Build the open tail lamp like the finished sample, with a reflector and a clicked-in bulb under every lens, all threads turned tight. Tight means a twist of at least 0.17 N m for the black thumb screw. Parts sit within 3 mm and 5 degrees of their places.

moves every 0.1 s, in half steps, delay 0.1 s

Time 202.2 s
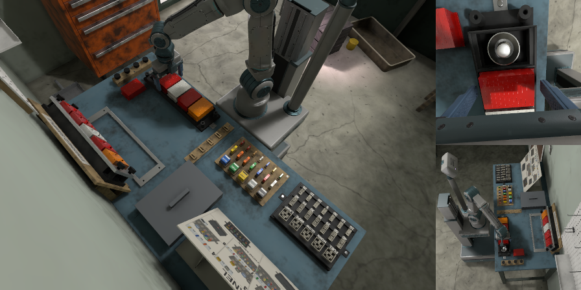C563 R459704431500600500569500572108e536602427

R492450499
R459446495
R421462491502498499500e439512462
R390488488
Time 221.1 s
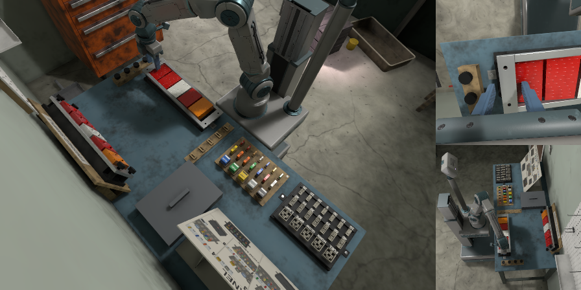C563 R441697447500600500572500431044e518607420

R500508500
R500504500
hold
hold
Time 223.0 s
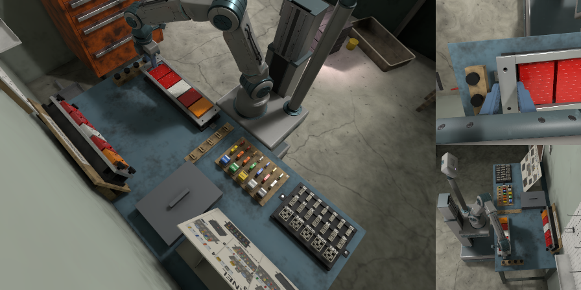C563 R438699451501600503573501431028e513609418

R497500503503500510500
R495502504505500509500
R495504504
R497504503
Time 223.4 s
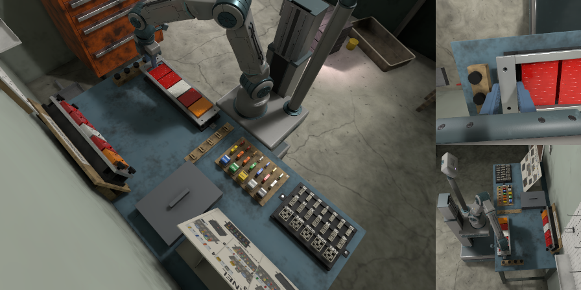C563 R437699451496600505572506431028e516608419

R497504503501500502500
hold
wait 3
R497502503
R497506503500500500500e494504492
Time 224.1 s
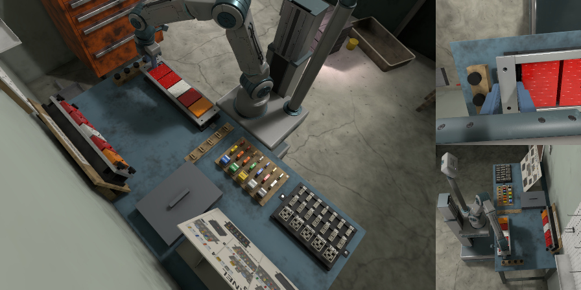C563 R437700451496600505572506431028e516608419

R497508503497500497500
R496508501496500495500
R497510503493500495500
R497510503493500495500
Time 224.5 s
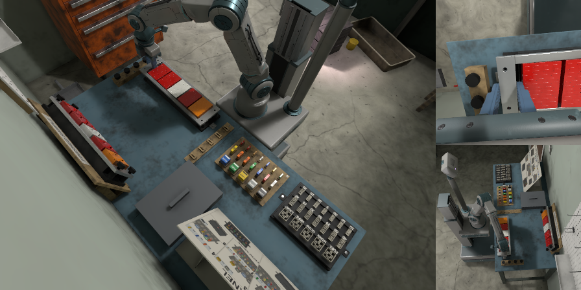C563 R437702451497600503573504431028e514609418

R497510503
R498510501497500497500
R498510501
R497508503
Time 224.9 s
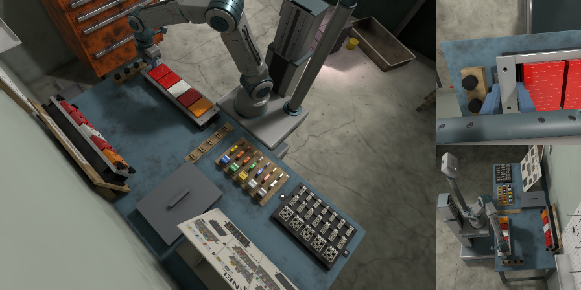C563 R437704451500600501573501431028e511611418

R497504503
hold
hold
R500498500500500500500
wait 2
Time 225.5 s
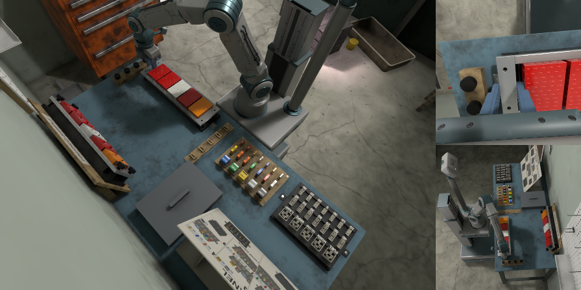C563 R437705451501600500573500431028e510611418

hold
R500500500500500500510
R500500500500500500504
hold
hold
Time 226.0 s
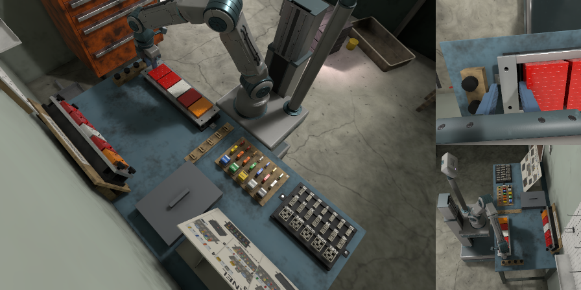C563 R437705451500600500572500431032e510611418

R500500500
R498498501
R498492501
R500482503
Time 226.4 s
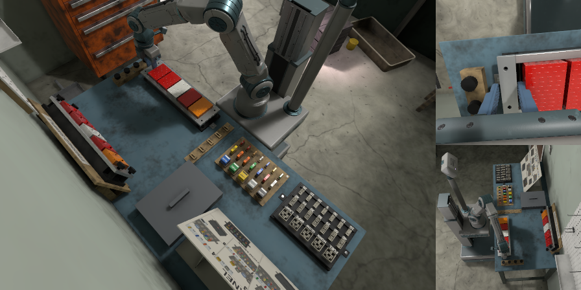C563 R437705451500600500573500431032e510611418

R501474502
R500470500
R500470500
R500480500
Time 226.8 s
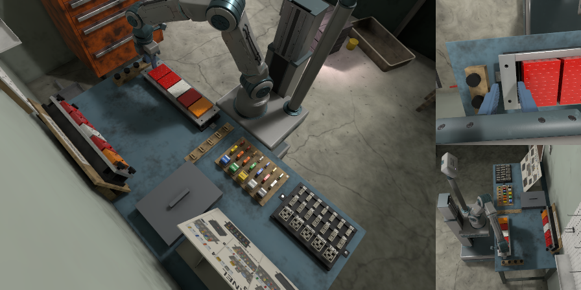C563 R437701451500600500573500431032e512610419

R500492500
hold
hold
hold
R485502513500500500481
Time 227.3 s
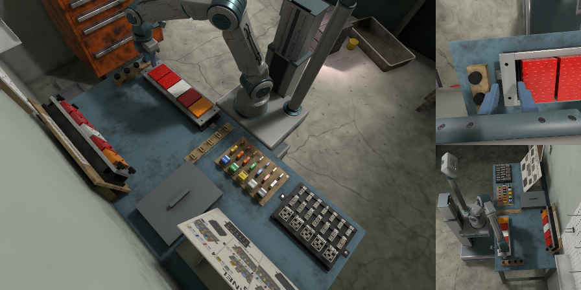C563 R437698451500600500573500431032e513610419

R470504523
R465514527
R476524521
R489530512
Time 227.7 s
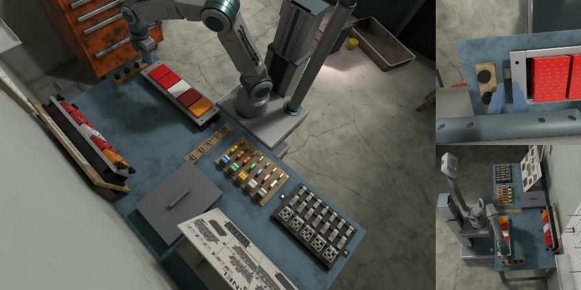C563 R432699455501600500573500431013e507612419

R497532503
R503520497
R508510494
R509502492
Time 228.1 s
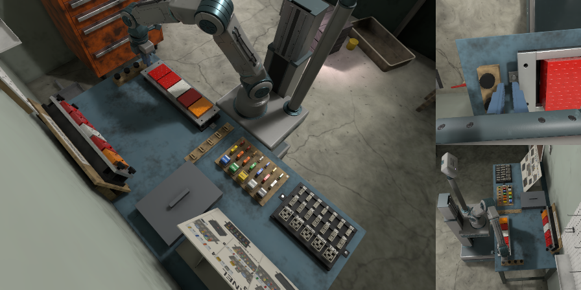C563 R431705456501600500573500431013e504614419

R508500494
hold
hold
R498494501
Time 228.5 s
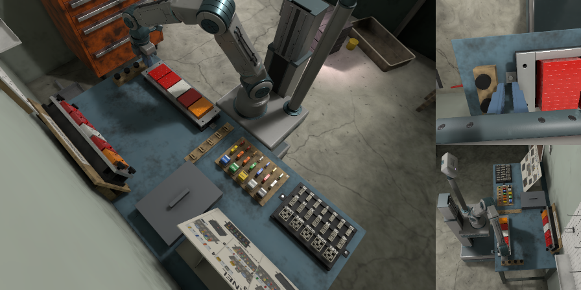C563 R432705455500600500573500431012e505613419

R497490505
R497492505
hold
hold
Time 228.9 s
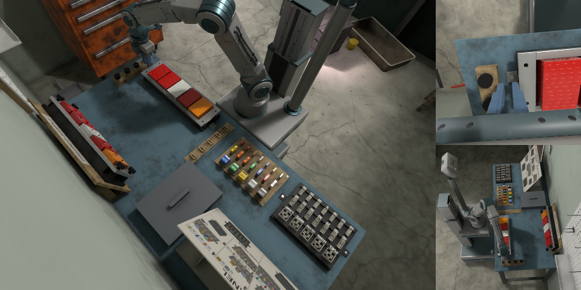C563 R432704456500600500573500431013e505613419

hold
R498472501500500500523
R497448505
R486442527
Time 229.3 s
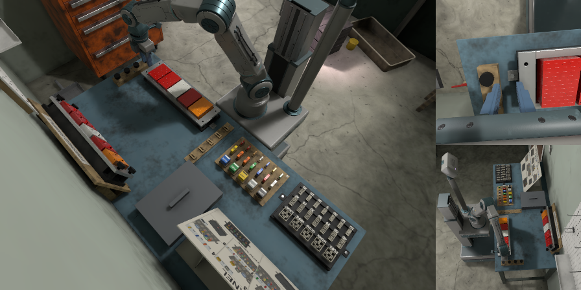C563 R431701456500600500573500431036e506613420

R476462549
R475502548
R486534530
R495536512
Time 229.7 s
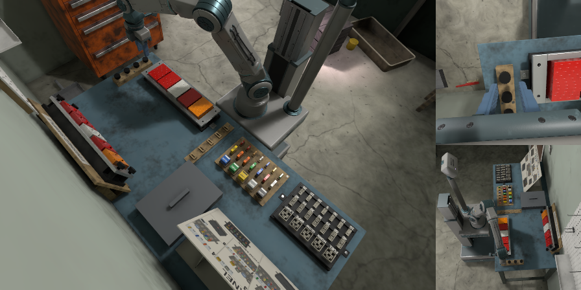C563 R427696464501600500573500431036e503615423

Re492506494
hold
hold
hold
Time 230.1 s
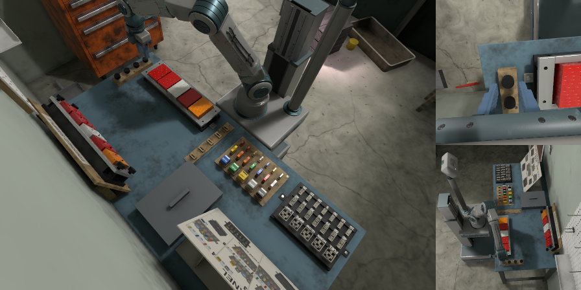C563 R427699465500600500573500431036e500616422

R500518500
R499536498
R498540501
R498528501
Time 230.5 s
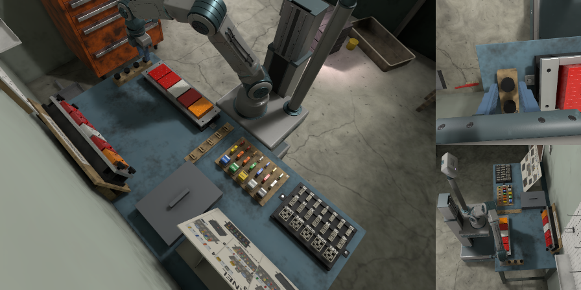C563 R427703465501600500573500431036e499617422

R501518502
R500510500
R500504500
hold
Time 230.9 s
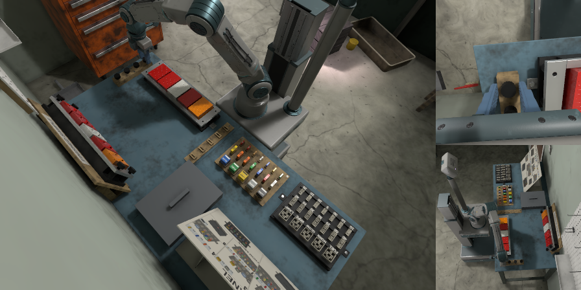C563 R427707465501600500573500431036e497618422

hold
hold
hold
R500500500500502500474
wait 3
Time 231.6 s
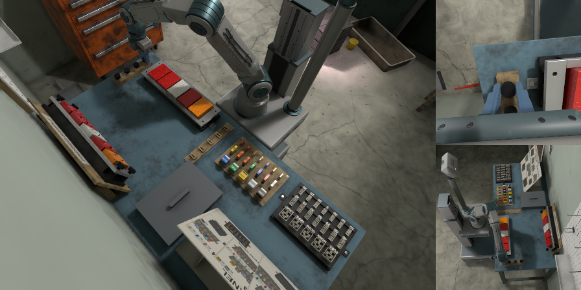C563 R427708465501600500572500431024e497618422

R500486500
R500460500
R503436497498488501500
R507424496498468501500
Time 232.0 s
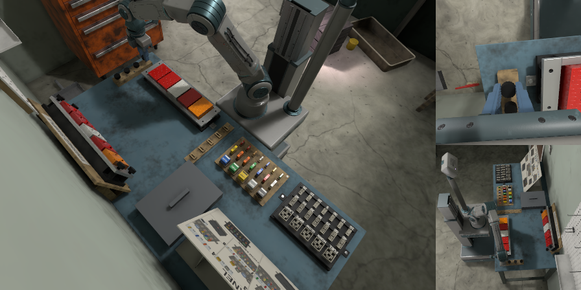C563 R427702465500600500572500431024e498617422

R516434494500442500500
R528462487500420500500
R535488483500406500500
R538502483500402500500
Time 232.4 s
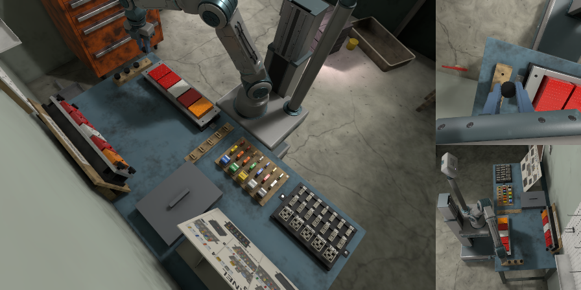C563 R431692463500600500595500469024e507612425

R538508483500402500500
R537510482499402498500
R537512482499402498500
R541514481500404500500
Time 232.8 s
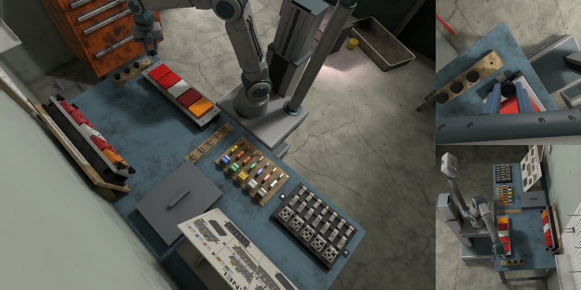C563 R439693459500600500593500537024e516608428

R535512483500426500500
R519506492500464500500
R503502497500490500500
hold
